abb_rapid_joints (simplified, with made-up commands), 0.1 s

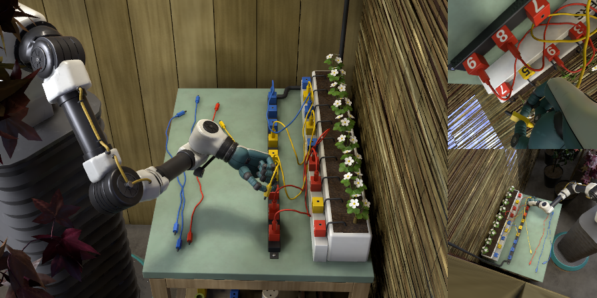R joints -23 44 103 -28 -79 -13, 268 -609 173, -31 -94 -11, 83 -22 -52, 0, tips 19 35 106, 18 57 109, 6 45 63, -10 43 56, -22 42 51. Torso joints 439. Base. Camera -593 -1267 1242, 55 52 -65, 66 -75 -4
MoveAbsJ [-22.9,43.6,103.1,-27.6,-79.1,-12.5], v10, fine, tool0;
g_MoveTo 0.3;
Set_thumb [18.9,35.4,106.3];
Set_index [18.4,56.7,108.8];
Set_middle [6.4,44.7,62.7];
Set_ring [-9.8,43.3,55.7];
Set_little [-22.0,41.6,50.8];
Set_torso [438.6];
Set_base [0.0,0.0,0.0];

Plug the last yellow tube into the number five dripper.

MoveAbsJ [-26.0,47.2,97.6,-38.2,-66.4,5.4], v500, fine, tool0;
g_MoveTo 0.0;
Set_thumb [21.0,58.0,91.6];
Set_index [23.5,34.7,92.7];
Set_middle [6.4,44.4,63.3];
Set_ring [-9.9,43.5,55.6];
Set_little [-21.4,41.1,51.3];
Set_base [0.0,-0.2,0.0];
